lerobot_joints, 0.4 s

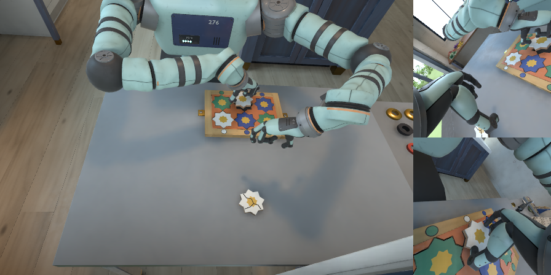R joints 103 24 -77 112 109 -57 8, 289 145 896, -1 -1 -100, -41 91 0, 32, tips 13 9 92, 13 70 92, 6 38 53. L joints 86 67 -54 92 151 -96 -26, 517 172 982, 0 0 -100, 17 99 0, 43, tips 13 -1 99, 13 -77 100, 5 -37 62. Torso joints 167. Base. Camera 843 -24 1482, -56 7 -83, 1 100 7
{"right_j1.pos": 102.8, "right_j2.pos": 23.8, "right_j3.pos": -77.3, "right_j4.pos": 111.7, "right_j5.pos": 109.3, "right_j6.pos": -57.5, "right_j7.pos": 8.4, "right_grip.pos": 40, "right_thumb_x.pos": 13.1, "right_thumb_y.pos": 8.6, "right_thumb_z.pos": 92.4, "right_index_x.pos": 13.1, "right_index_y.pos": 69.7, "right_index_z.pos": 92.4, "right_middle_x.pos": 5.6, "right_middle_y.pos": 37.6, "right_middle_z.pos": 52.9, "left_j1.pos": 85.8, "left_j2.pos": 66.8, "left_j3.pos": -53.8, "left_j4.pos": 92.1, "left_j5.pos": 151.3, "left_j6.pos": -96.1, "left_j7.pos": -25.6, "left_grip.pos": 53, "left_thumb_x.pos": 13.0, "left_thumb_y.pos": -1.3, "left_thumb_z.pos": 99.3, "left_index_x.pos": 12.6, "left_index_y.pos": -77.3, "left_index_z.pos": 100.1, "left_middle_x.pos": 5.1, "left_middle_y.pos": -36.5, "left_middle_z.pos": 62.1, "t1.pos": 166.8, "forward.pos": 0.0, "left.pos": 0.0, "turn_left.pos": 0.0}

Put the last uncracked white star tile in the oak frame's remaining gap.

{"right_j1.pos": 102.2, "right_j2.pos": 22.5, "right_j3.pos": -78.1, "right_j4.pos": 110.7, "right_j5.pos": 106.8, "right_j6.pos": -56.4, "right_j7.pos": 9.5, "right_grip.pos": 21, "right_thumb_x.pos": 13.8, "right_thumb_y.pos": 19.5, "right_thumb_z.pos": 90.5, "right_index_x.pos": 14.6, "right_index_y.pos": 58.6, "right_index_z.pos": 89.3, "right_middle_x.pos": 5.6, "right_middle_y.pos": 37.6, "right_middle_z.pos": 53.7, "left_j1.pos": 85.8, "left_j2.pos": 66.8, "left_j3.pos": -53.7, "left_j4.pos": 92.1, "left_j5.pos": 151.3, "left_j6.pos": -96.1, "left_j7.pos": -25.6, "left_grip.pos": 53, "left_thumb_x.pos": 13.0, "left_thumb_y.pos": -1.9, "left_thumb_z.pos": 99.9, "left_index_x.pos": 12.7, "left_index_y.pos": -77.5, "left_index_z.pos": 100.5, "left_middle_x.pos": 5.2, "left_middle_y.pos": -36.5, "left_middle_z.pos": 62.3, "t1.pos": 166.9, "forward.pos": 0.1, "left.pos": 0.1, "turn_left.pos": 0.0}
